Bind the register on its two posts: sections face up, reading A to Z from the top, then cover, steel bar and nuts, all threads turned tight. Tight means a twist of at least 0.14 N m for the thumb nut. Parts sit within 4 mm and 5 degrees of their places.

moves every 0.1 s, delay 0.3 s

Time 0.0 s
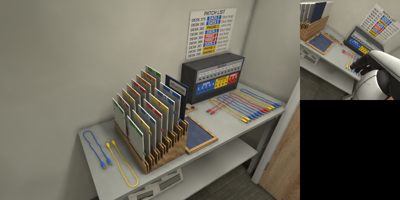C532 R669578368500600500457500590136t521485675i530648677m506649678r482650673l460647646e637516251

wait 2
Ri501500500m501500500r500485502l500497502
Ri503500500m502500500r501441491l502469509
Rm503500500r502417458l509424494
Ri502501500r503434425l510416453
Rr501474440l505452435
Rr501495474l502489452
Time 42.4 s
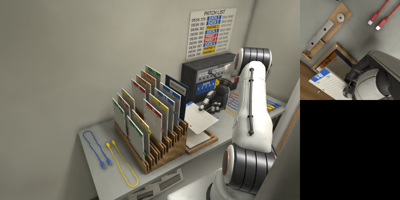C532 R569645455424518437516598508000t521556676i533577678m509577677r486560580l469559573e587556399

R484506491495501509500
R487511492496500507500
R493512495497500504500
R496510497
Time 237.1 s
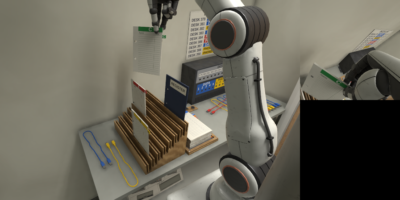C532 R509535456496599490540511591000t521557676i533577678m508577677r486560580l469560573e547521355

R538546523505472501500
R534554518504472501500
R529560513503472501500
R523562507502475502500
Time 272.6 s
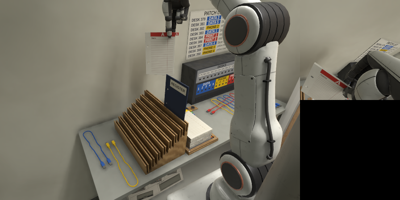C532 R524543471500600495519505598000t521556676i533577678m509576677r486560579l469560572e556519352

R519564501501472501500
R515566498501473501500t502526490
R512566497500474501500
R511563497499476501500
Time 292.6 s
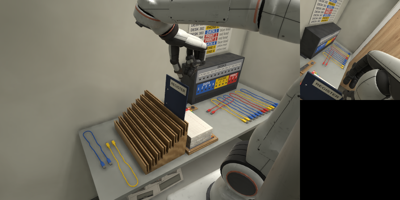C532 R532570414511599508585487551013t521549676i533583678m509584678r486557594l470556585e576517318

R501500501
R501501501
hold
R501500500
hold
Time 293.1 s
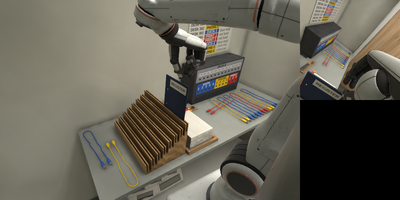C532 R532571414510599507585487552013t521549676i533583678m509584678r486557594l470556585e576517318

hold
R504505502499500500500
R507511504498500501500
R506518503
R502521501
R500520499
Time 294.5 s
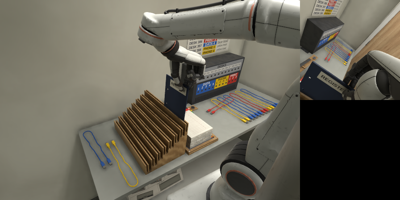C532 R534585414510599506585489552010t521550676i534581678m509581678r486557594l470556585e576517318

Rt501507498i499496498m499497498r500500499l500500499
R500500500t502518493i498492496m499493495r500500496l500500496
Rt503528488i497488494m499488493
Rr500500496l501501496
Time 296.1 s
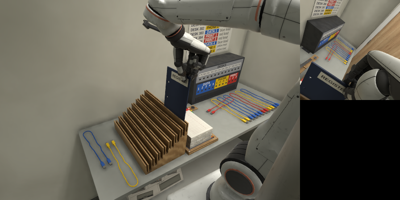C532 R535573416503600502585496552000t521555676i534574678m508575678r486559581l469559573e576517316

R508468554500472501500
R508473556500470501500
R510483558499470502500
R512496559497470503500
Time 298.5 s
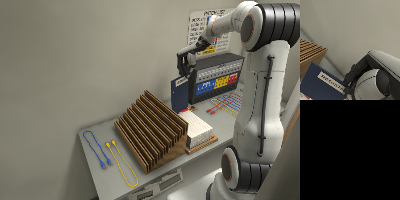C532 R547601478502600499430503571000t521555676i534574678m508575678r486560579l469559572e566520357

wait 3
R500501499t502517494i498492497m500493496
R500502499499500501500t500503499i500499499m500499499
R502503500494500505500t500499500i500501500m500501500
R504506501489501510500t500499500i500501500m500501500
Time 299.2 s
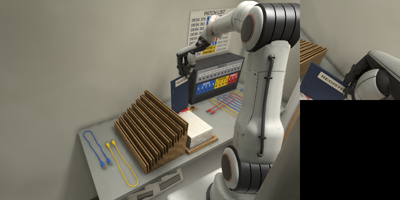C532 R547601477502600499430503571000t521555676i534574678m508575678r486560579l469559572e566520356

R506511503484502516500t501498500i500502500m500502500
R507513504480502520500t501498500i500503500m500502500
R508515505478502521500t500496500i500506500m500506500r500499502l501498503
R508516504478503521500t500497500r500499505l501497504
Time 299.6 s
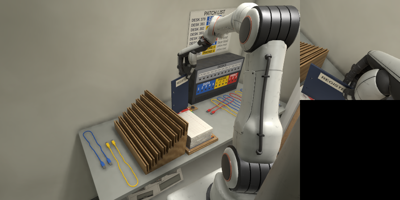C532 R547602477495599490430504572002t520553676i534576678m508576678r486560579l469559572e568522362

R508519503477503522500t500499500r500496507l501498508
R507520503478502522500r500498509l501499507
R507524503478502522500i499501500l501499505
R506525501478503523500r500501505l501499503
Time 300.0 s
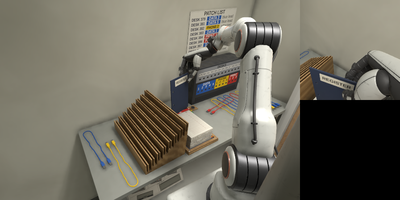C532 R548608478464583458431507572012t521549676i534582678m508582678r486559584l469557576e578539387

R506527500478503523500r500500503l500500502
R505527500479502522500t500502500i500498500m501498500l500500502
R504523500483502518500t500504500i500496500m501495500r500500501
R502516499488501513500i500496500
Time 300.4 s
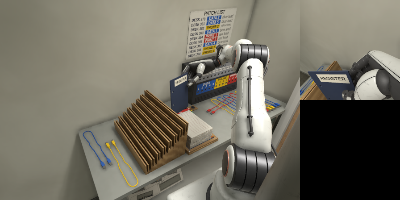C532 R550616478443555439431509572012t521549676i533583678m508583678r486557591l470555583e585555399

R500508498493501507500t500504500i500495500m500495500
Rt500503500i500496500m500495500
Rt500504500i500495500m500499500
R501497498t501505499i500498499m499498499
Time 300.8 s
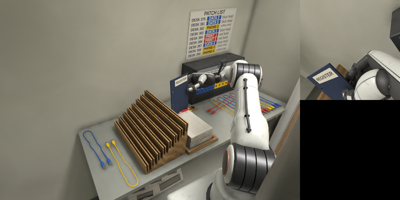C532 R551623478431521430430509571005t521553676i533580678m509579678r486557593l470555585e590575408

R503494498498500498500t502515494i498494497m499493496r500501497l501501497
R507491497494501495500t503525490i497490495m499487493r500500496l501501496
R511494492488504489500t503526489i497488495m499487493r500500496
R515499487483506484500t503526490i497487495r500500496l501501496
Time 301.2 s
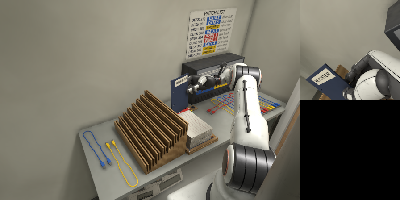C532 R551624478431517430431510571001t521554677i534576678m509577678r486557594l470555585e590576408

R515503485480506482500r500500496
R515508484479506481500r499501496l500501497
R513512483478506480500i498487495r499501496l500500497
R512515482478506480500r500501496l500501497
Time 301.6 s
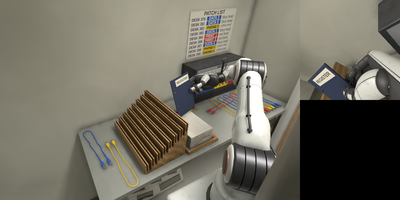C532 R556622476429516431438532571000t521556676i533576678m509575677r486557589l470557580e591568405

R510517482478505480500
R510518481479505480500r500501497l500501497
R509520481479505480500
R509520480478505480500r499502498l500501498
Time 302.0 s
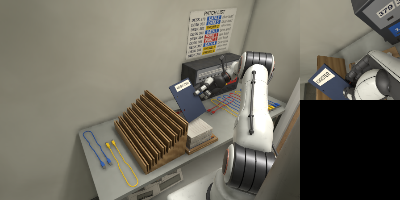C532 R562628469427515434460570560000t521556676i533576678m509575677r486558583l470558576e591559400

R508520481478505480500
R508519482479505481500
R507516485483504485500
R504511489488502489500
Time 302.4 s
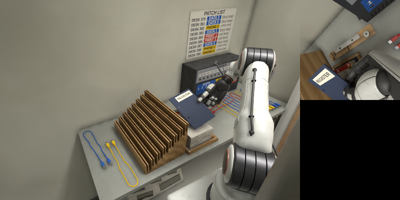C532 R567637461425516436490593535000t521556676i534576678m509576677r486559580l469559573e590556398

R501505494494500494500
hold
hold
hold
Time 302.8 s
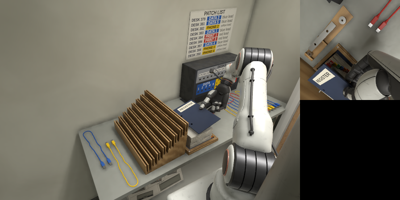C532 R570644456424518438515598510000t521556676i534576678m509576677r486560580l469560572e588556399

R500499498
R500498498500500501500
R498493496500502503500
R494488493500504504500
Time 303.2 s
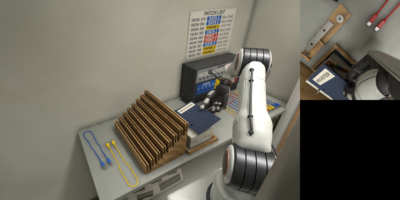C532 R570645455424518437517598509000t521556676i534576678m509576677r486560580l469560572e588556399

R486487489501504502500
R480491487501502499500
R482498489501500498500
R490504493501500498500
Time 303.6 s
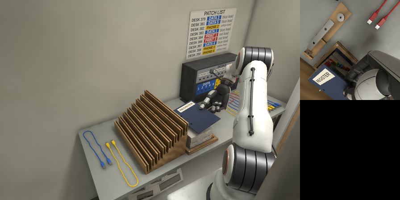C532 R569642454422516439513599508000t521556676i534576678m509576677r486560580l469560572e588554398

R495507497
R497508498501500499500
R499506499502500497500
R500502499502500496500
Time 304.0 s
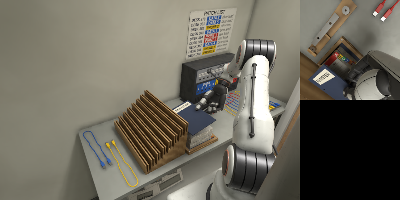C532 R562641450421518441515598510000t521556676i534576678m509576677r486560580l469560572e584547393

R500499499502500497500
R500499499
hold
hold
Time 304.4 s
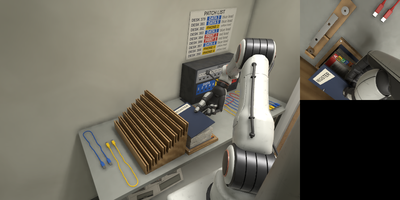C532 R562644450422523442519597512000t521556676i534576678m509575677r486560580l469560572e583546393

R499499498
Rt502520492i498491496m499491496r500501499
Rt501507498i499497499m500497499r500501500
Rt500499500i500501500m500501500r500499500
Rt500499500i500501500m500501500r500499500
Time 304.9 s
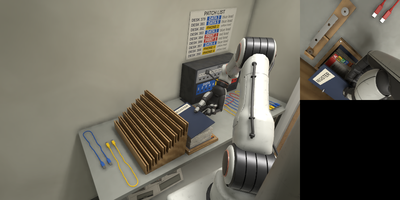C532 R562644450422524442520597513000t521556676i534576678m509575677r486560580l469560572e583546392

Rt500499500i500502500m500502500
Rt500499500i500503500m500503500
Rt500497499i500504500m500505500
Rm500506500
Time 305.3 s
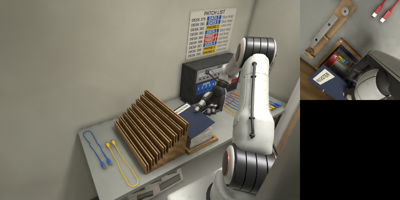C532 R562644450422524442520597513002t521553676i534577678m509576677r486560580l469560572e583545392

Rm500507501
Rt500501500m500507502
Rm501508503
Rt500501500m501508503
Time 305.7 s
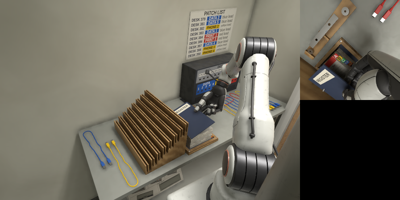C532 R562644450422524442520597513007t521551676i534581678m509577676r486560580l469560572e583545392

Rm501509503
Rl499500500
Rm501509503
R500502499500500499500m501510504
R504502501502500495500
R509503504504499492500m501511504l501500500
R514504506506499489500
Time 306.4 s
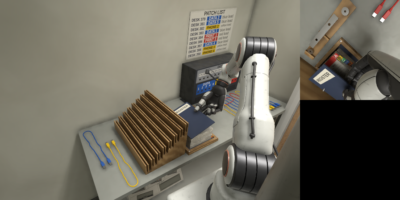C532 R562644450422524442520597513007t521552676i534581678m509578676r486560580l468560572e583545392

R516505508507500489500m500505502
R519501509506500490500i500499500m499500500
R520496510504500492500m499494498
R514488508503500495500t500499501i500501500r500499502l501499502
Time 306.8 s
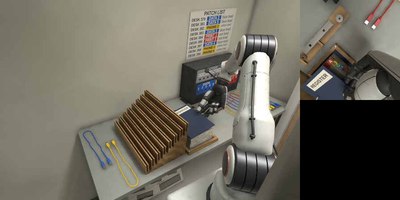C532 R567646452427538444533593519012t521552676i534582678m510588680r486560580l468560572e582543390

R503482503502500498500i500498500m500495499r500498514l502496512
R486485499502501498500t500502501i500496500m500495500r500498514l502496512
R468491496503502496500t500504500m500495500
R451495495505502495500t500505500i500495500m500495500
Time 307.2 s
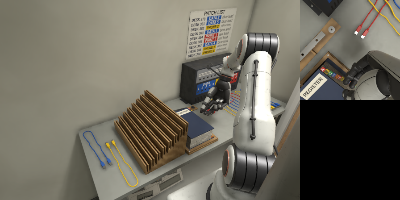C532 R574644457430548446541588524010t521551676i534582678m509583678r486559582l469559574e582542389

R439496494506503494500t500505500i500495500m500495500
R437498493506503494500t500504500m500496500
R438498492506503495500t500501500i500499500m500499500
R445501490505503496500t501507498i499496499m500496498r500500498l500500499
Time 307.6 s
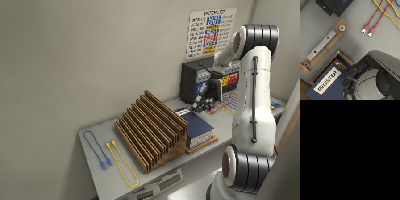C532 R558641456432554451547584528000t521555677i534576678m509577678r486557594l470555585e575535382

R454504488504503497500t502517494i498491497m499491496r500500496l500500496
R466506488t503526490i497487495m499487494r500500496l501501496
R478506490t502519492i497491496m499491495r500500496l502501496
R489504494t501510496i498496498m499495497r500500496l501501496
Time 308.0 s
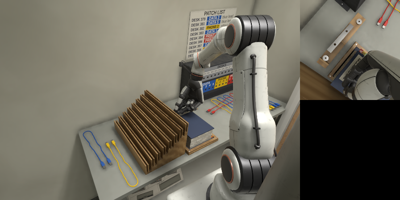C532 R533642452434563459554578532000t521559676i534573678m509573678r486557593l470555584e564528373

R497501497500500500500t501502499i499500500m499500500r500500496
Rt501500499i501500500m499501500r500501496l500500497
Rr500501496l500501497
Rr499502498l500501499
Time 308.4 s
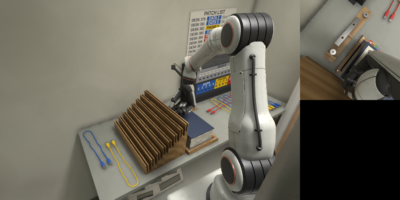C532 R524645448434564460555577533000t521560676i533572678m509572677r486557587l470556578e560526370

Rt501502500r499501500l500501501
R501499500r499501502l500500502
Ri499499500m501499500
R501499500r500500501
hold
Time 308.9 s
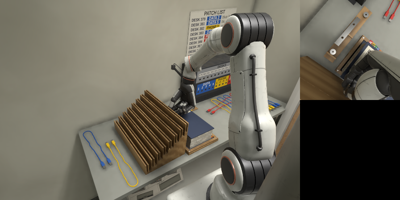C532 R524645448434564460555577533000t522559675i534573678m508573677r486559584l470558576e560526370

hold
Rt501503499
R499499498
R496499497
R494499496
R493499495
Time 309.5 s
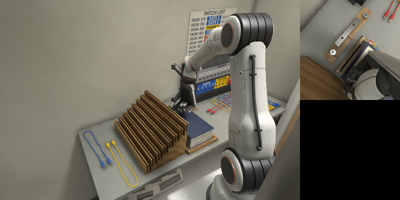C532 R524644449434564460555577533000t522559676i534573678m509573677r486559585l469557577e560526370

R493499495
R494499495
R494499495t501502500
R491500494t501510497i498493497m499494497r500500501l501499501
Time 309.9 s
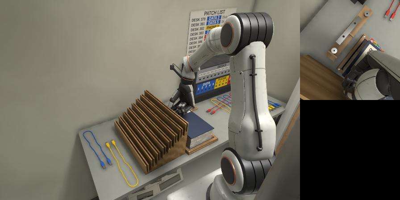C532 R522644447434564460555577533000t522559676i534573678m509573677r486559585l469557577e560526369

R490501493t503519492i497488495m499489494r500500499l501500500
R488502492t503523490i496486494m499486493r500501497l500501497
R487502491r500501496l501501497
R486503491t503519491m498487494r500501496l500501497
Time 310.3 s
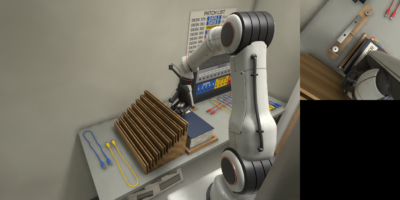C532 R520644446434564460555577533000t522563675i534574678m509574678r486558586l469557578e559525368

R484504490i496486494m497487493r500501497l500501498
R483504489t503517491i497486494m497488493r499502498l500501498
R484505488t503514492i497487495m499489494r499502498
R484505487t503509496i496489496m501489496
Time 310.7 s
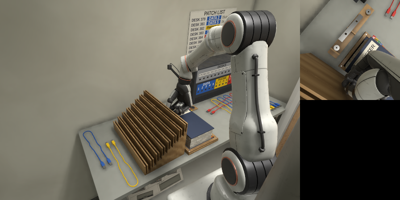C532 R518643445434564461555576533000t522567673i535575679m509574678r486559582l469558574e559524367

R485504487t502505498i496492497m502491498r500500501l501500501
Rt502500501i497494498m502493499r500499502l501499502
R487504490t501496503i498495499m501495500r500498503l501499503
Rt500494503i498495498m501496500r500498504l501498504
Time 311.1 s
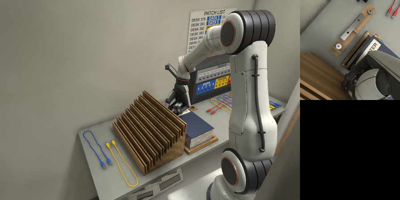C532 R516643444435565461555576535000t521570671i536573678m506574676r485561580l469559572e558524366

Rr500499505l501498504
Ri497494498r500499504l501499503
Rt499495503l501500502
Rr500500502
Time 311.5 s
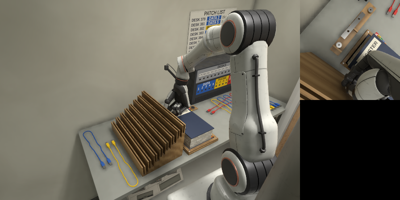C532 R515643443435565460556576534000t523570672i536576679m508574677r486559584l469558576e557524365

Rr500500501l500500501
hold
R491504493
Rt500497502i498493497m500494497l501500500
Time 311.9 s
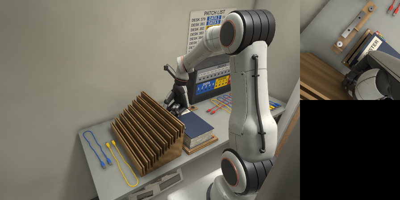C532 R514643443435565461555576533000t522569672i535576679m508575679r486558588l470557579e557524365

R492504493t500496502i498492497r500500499
Rt500495502i498494498m500495498
Rt500496502i497493498
Rt500497501m500494497l500500499
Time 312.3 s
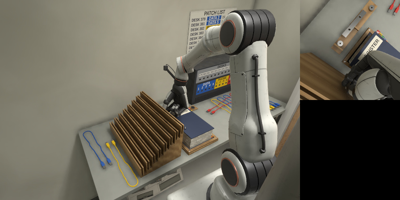C532 R513643442434564461555577533000t522570672i535576679m508575679r486558588l469556580e557524365

Rt500498501i497492497m500493497
Rt500500501i497491497r500500499
Rt500501500m500493496
R497503496t500498501i498492497m500494497r500501496l501501497
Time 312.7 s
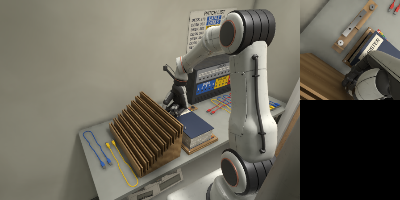C532 R512643442434564461555577533000t522569673i535576679m508575679r486558588l470556579e557524365

Rt499491502i499496498m500498499
Rt500492502m499498499
Rt500492502i499497499r499500500l501500500
R498501497t500492502m499499499r499500501l501500501
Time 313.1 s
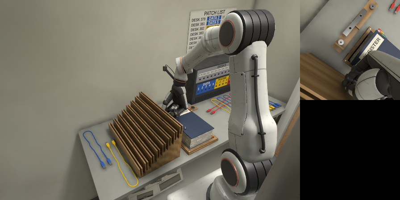C532 R512644441434564460555577533000t522569673i535576679m509575679r486558586l469557578e557524365

Rr500500502
Rt499492502i500498500l501500501
R504496501t499489502i500502500m499503500r500500502l501499502
R510490505t499480503i501507500m500512501r500500503l501498503
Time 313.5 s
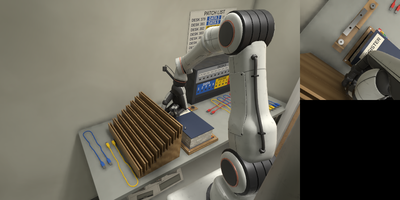C532 R512644441434564460555577533000t522567672i535576679m507574678r486559584l470557576e557524365

R513482509501498500500t499476503i501515501m500518502r499501505l501499506
R511476510503496500500i500513500m501514501r499501504l500499505
R504465510506491499500i499509500m501507500r500500503
R495454511510485499500t500498501i499504499m501502499r500499502l500500502
